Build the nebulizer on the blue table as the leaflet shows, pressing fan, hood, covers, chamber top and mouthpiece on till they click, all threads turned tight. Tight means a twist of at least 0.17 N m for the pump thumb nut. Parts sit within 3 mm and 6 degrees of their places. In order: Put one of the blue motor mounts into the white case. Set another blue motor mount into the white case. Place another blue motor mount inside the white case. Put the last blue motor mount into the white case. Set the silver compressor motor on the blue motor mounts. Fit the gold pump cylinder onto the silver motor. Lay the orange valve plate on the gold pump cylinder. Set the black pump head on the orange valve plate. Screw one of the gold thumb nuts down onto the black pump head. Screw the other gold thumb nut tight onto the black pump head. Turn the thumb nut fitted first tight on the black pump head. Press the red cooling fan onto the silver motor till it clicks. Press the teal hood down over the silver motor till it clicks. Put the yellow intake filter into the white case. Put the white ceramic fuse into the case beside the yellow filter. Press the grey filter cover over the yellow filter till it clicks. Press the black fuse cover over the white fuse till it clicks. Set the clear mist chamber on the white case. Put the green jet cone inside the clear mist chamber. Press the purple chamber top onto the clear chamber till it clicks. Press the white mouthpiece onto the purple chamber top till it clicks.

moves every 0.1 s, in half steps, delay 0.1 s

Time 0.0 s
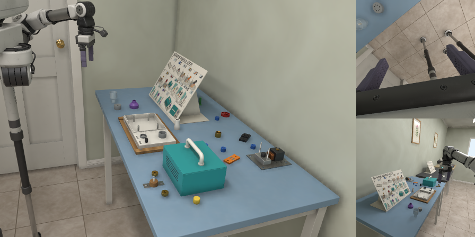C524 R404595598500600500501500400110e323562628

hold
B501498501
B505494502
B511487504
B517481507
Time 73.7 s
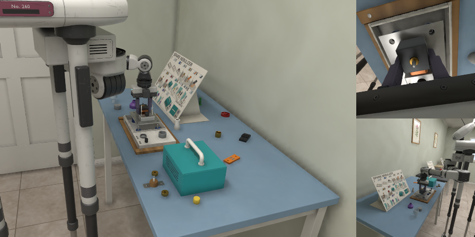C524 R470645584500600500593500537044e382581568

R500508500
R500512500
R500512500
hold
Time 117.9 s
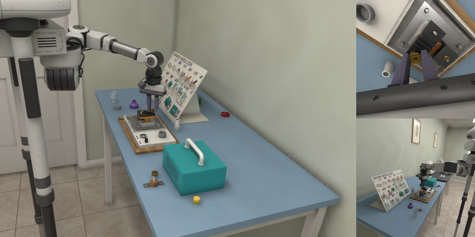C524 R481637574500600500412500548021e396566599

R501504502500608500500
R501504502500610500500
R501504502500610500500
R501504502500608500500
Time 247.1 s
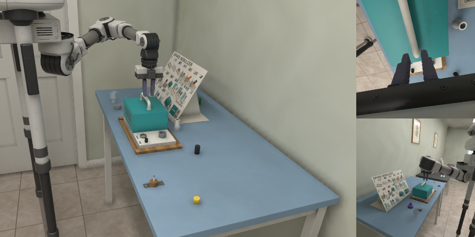C524 R479616563500600500593500536021e424557635

R544490393
R544492393
R544496393
R544498393500500500521
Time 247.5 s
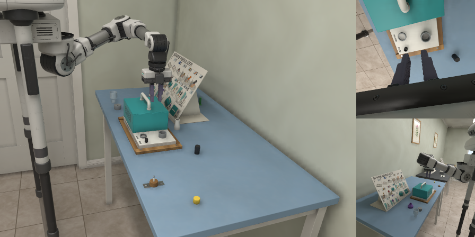C524 R489614541500600500593500536021e445554619

R542498394
R542500394
R542506394
R545514395
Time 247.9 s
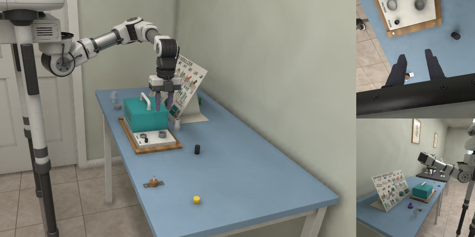C524 R498615519499600501593500536042e461553600

R544524398
R543534401
R541548404
R538556408
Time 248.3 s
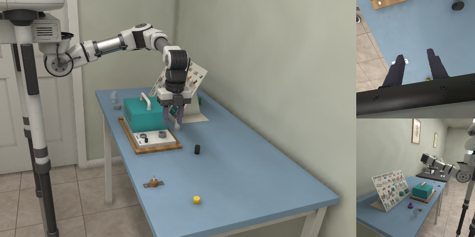C524 R507621497499600501593500536042e471558579

R535564412
R536568413
R537570415
R536568416
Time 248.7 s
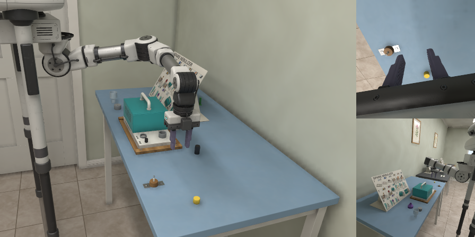C524 R514635479499600501593500536042e476568559

R537568418
R535568419
R530558431
R524546448
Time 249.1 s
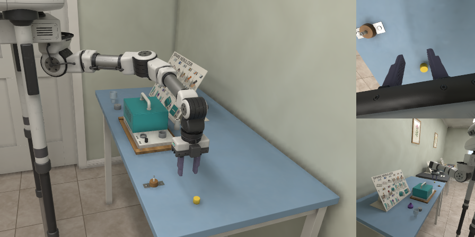C524 R521649462499600501593501536042e475578538

R515526473
hold
hold
R503500501497500499500
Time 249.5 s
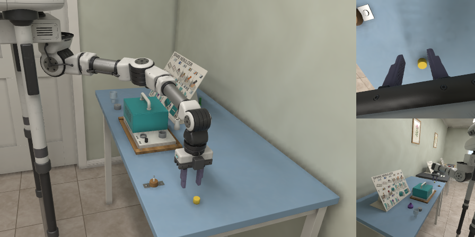C524 R523652459500600501593500536042e474581533

hold
R500500500
hold
B500494500
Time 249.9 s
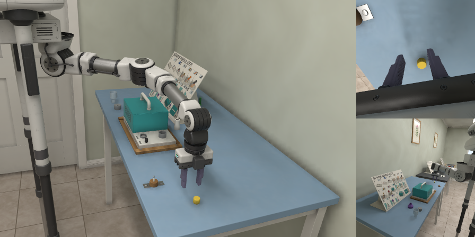C524 R523652458500600500593500536042e474581533

B499485501
B498477502
B497477502
B498483501
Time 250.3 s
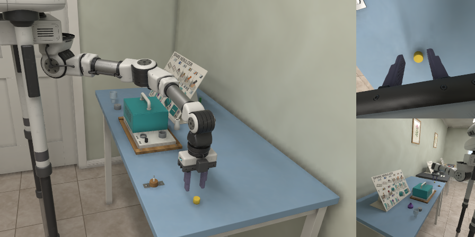C524 R527652452500600500593500537042e478581527

R499498503
hold
hold
hold
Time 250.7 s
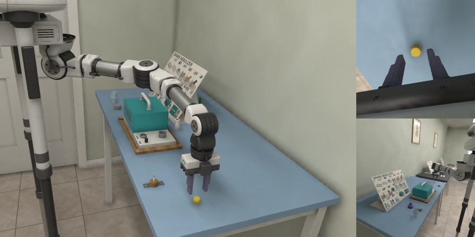C524 R528652451500600500593500537042e478581526

hold
hold
hold
R501518497
R502536492
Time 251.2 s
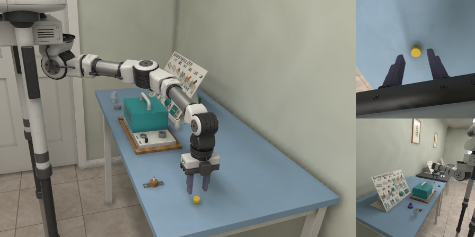C524 R528652451500600500593500537042e478581525

R501542493
R501532497
R500516500
R500506500
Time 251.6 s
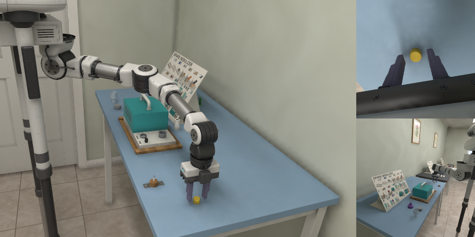C524 R528659450500600500593500537042e478585523

hold
R500500500502500499460
R500500500500500500460
R500500500500500500460
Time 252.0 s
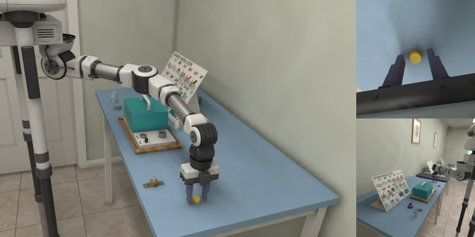C524 R528660450500600500593500537042e478585523

hold
R500500500500500500466
hold
hold
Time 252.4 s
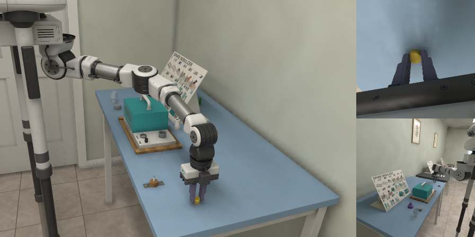C524 R528660450500600500593500537020e478585523

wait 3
R500492500
R497482504
R485464527
R470448553
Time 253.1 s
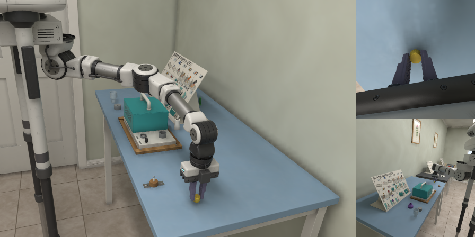C524 R526656452500600500593500537020e479582527

R460442577
R453446588
R449450593
R447454594
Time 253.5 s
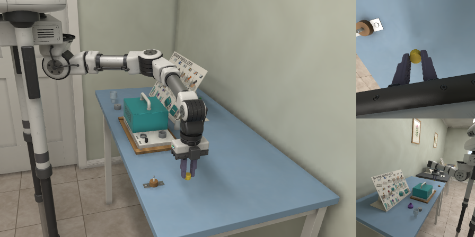C524 R517644469501600499593500537020e481572550

R445458595
R446462596
R445470599
R445478602
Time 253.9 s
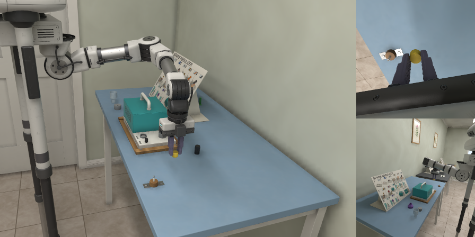C524 R506637489501600499593500537020e476564573

R443488603
R445494602
R445502602
R443508603
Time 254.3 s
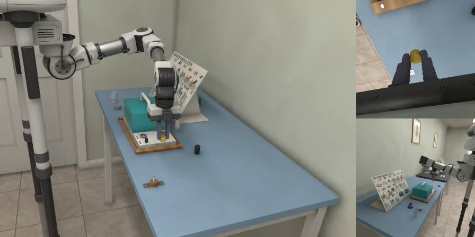C524 R494635510500600499593500537020e466560594

R444518600
R445526599
R446536596
R449542593
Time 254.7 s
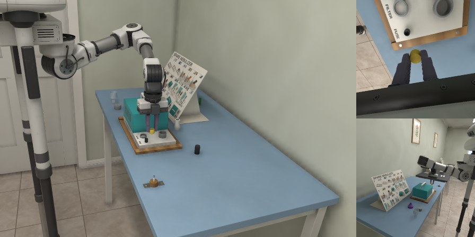C524 R482640530500600499593500537020e450561613

R458542576
R469534556
R483520530
hold
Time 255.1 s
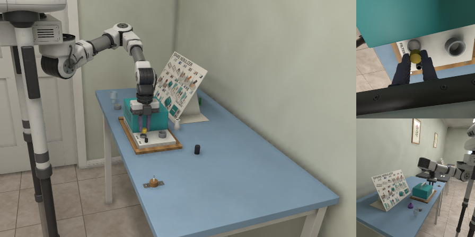C524 R475647542500600499593500537020e440563622

hold
hold
R498504501
R499510503
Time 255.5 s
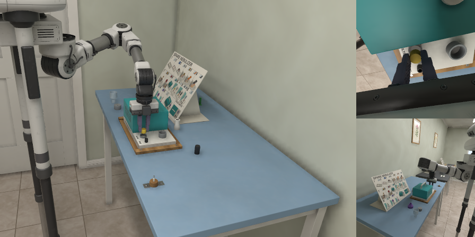C524 R475647543500600500593500537020e440563622

R498512501
R500514500
R500516500
R500518500
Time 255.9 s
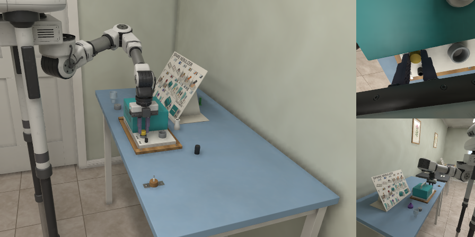C524 R475651543500600500593500537020e440565622

R500514500
R500508500
R500504500
hold
hold
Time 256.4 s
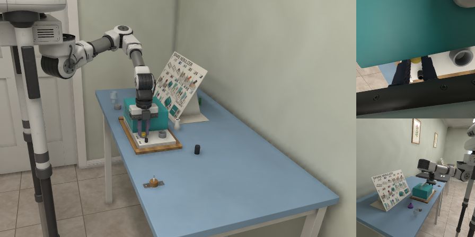C524 R475652543500600500593500537020e441566622

R500502500500500500510
R500500500500500500507
hold
hold
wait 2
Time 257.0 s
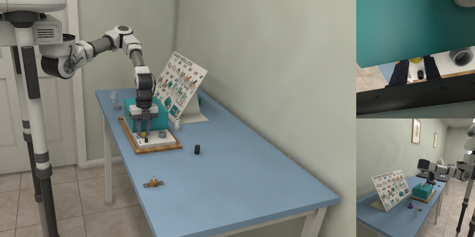C524 R475652543500600500593500537027e441566622

hold
R500490500
R501478493
R507464467
R516458434
R522466408
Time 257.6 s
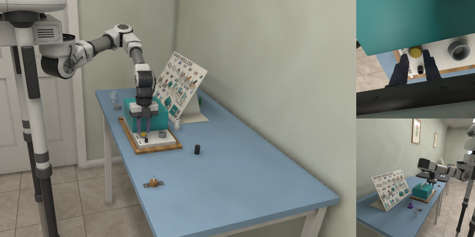C524 R475647538500600499593500537027e445563617

R524480395
R524492391
R526498390
R526502390500500500500
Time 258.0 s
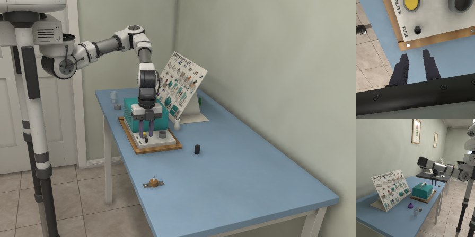C524 R481643517500600500593500537027e463563599

R525504388
R525506388
R524510391
R524512391
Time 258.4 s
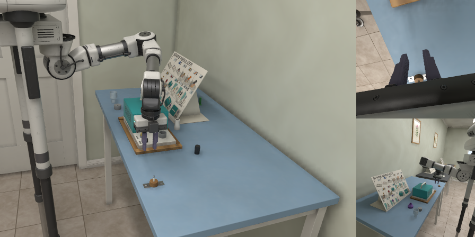C524 R486644493499600500593500537027e475566577

R524514395
R521512410
R517510431
R511504462
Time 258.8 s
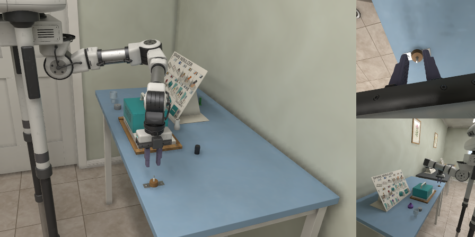C524 R491647473499600501593500537027e480570558

hold
hold
hold
R500522500
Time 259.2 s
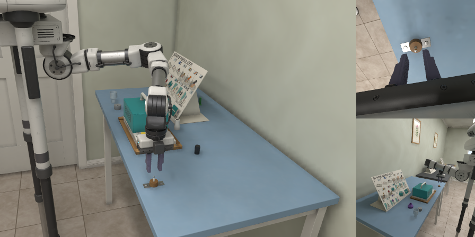C524 R492647470500600500593500537027e480570557

R501544502
R501548502
R500536500
R500520500
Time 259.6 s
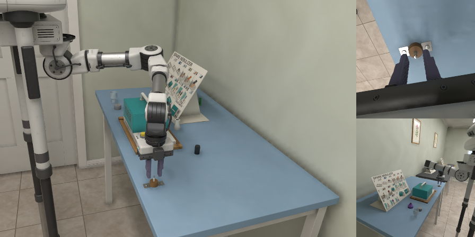C524 R492655470500600500593500537027e481574556

hold
hold
R500500500500500500473
hold
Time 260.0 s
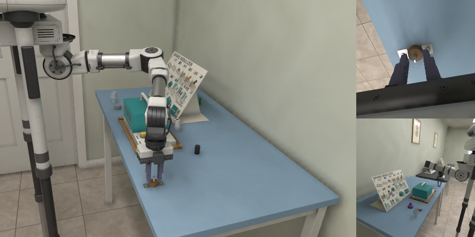C524 R492657470500600500593500537027e481575556

hold
hold
hold
hold
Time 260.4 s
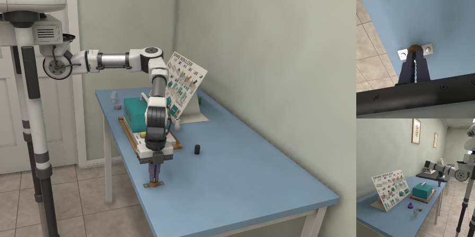C524 R492657470500600500593500537005e481575556

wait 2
R500482500
R498466505
R493450536
R486446570
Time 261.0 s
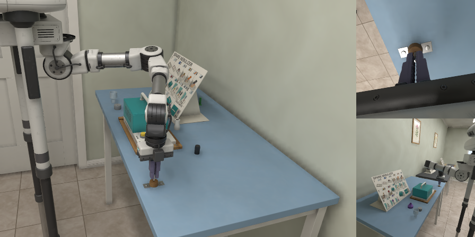C524 R492652471500600500593500537005e480571560

R483450592
R478460604
R478470608
R477480611
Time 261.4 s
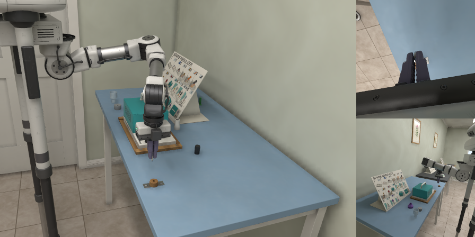C524 R488642491500600500593500537005e473564581

R475490612
R476498614e440498602
R478506613e434502599
R480514607
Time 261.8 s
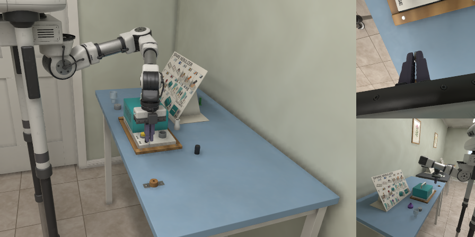C524 R482640514500600500593500537005e460562602

R483518592
R486516570
R492510539
hold
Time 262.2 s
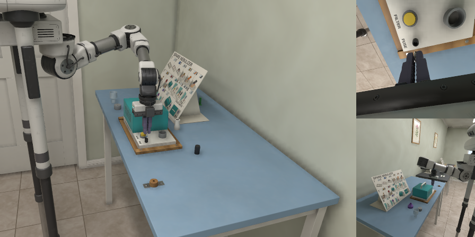C524 R479643531500600500593500537005e449563614

hold
hold
R500504500
R501508502
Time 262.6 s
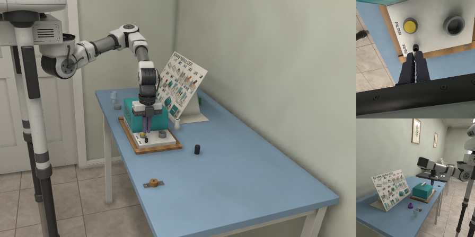C524 R479644532500600500593500537005e450563614

R500512500
R500514500
R500516500
R500516500
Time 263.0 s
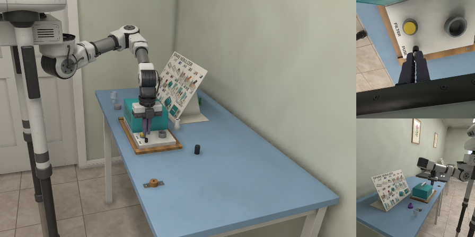C524 R479646532500600500593500537005e450564614

R500510500
R500504500
hold
hold
R500506500
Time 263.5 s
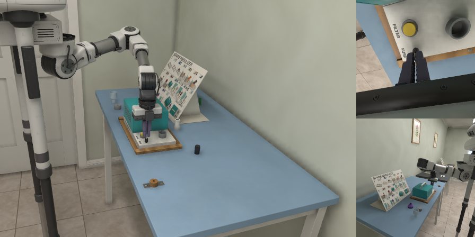C524 R479648532500600500593500537005e450565614

R500512500
R502514499
R500512500
hold
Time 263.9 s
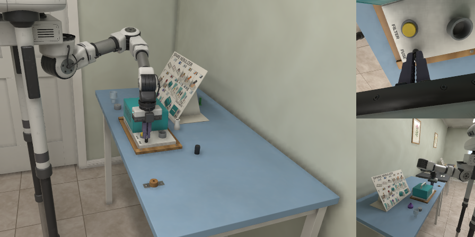C524 R479650532500600500593500537005e451566614

R500502500
hold
hold
R500502500500500500510
R500500500500500500509
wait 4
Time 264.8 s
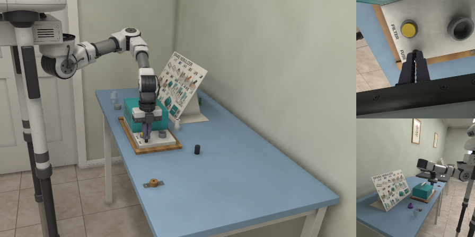C524 R479651532500600500593500537005e451566614

hold
hold
hold
hold
R500484500
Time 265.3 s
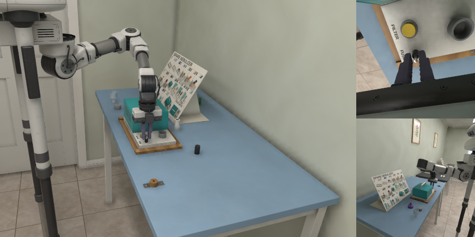C524 R479651532500600500593500537014e451566614

R499462503
R492436518
R483418535
R475410550
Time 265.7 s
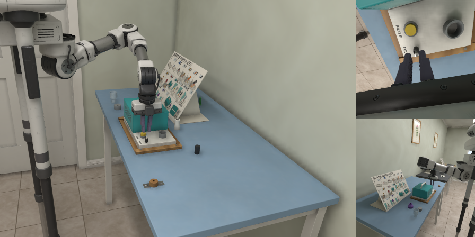C524 R477638536500600500593500537014e445559617

R472410557
R469416563
R466424571
R461438581e392496544
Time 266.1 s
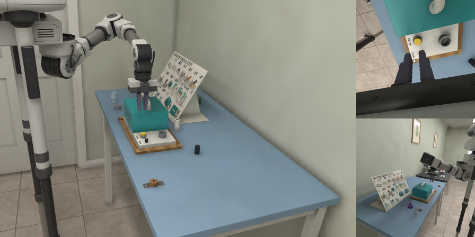C524 R471621549501600500593500537014e425552626

R457454591501500502540
R455472596501500502540
R455484600501500502540
R452496602501500502540
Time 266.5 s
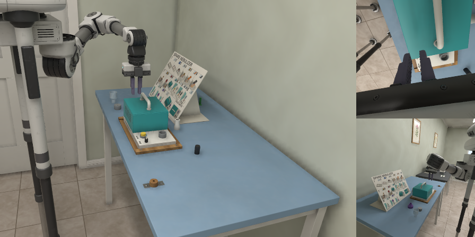C524 R461613568500600500593500537031e400555634

R452506602500500500527
R452518600
R454530599
R454542594
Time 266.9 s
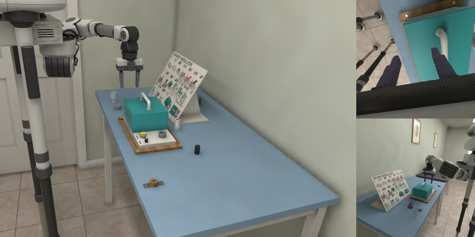C524 R451616589501600499593499537058e374565635

R458552590
R461562586
R462568580
R463572578503500501500
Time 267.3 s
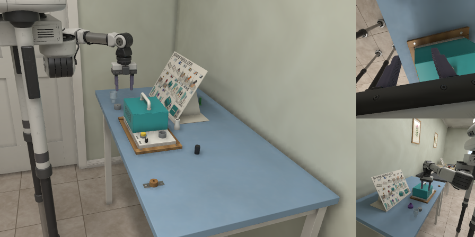C524 R443629607501600499593500537058e356576631

R463572578
R463572578
R464570575
R471558564
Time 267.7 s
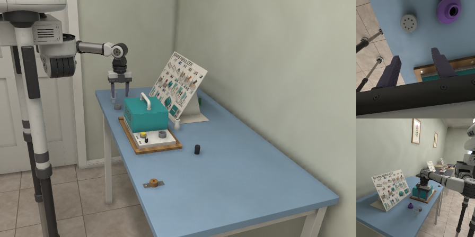C524 R435644623501600500593499536058e345584626

R479544548
R488524527
hold
hold
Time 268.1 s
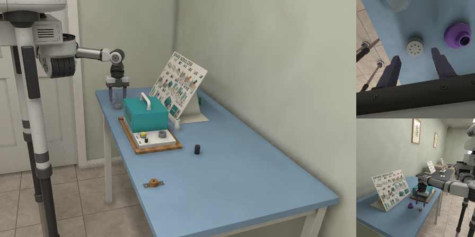C524 R432650629501600500593499537058e342586624

hold
R499522503
R496544505
R497548504e503530498
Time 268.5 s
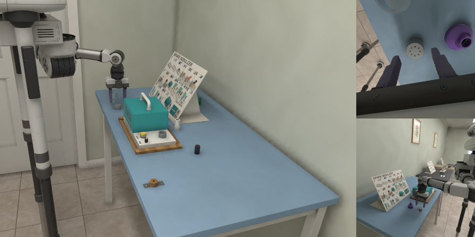C524 R432654630501600500593499537058e342588624

R499536503
R500520500
hold
R500502500
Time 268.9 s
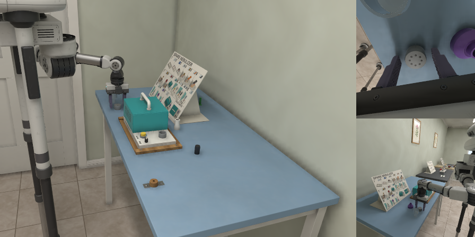C524 R432659630501600500593499537058e342591624

R500500500501500502460
R500500500501500502460
R500500500500500500460
R500500500500500500460
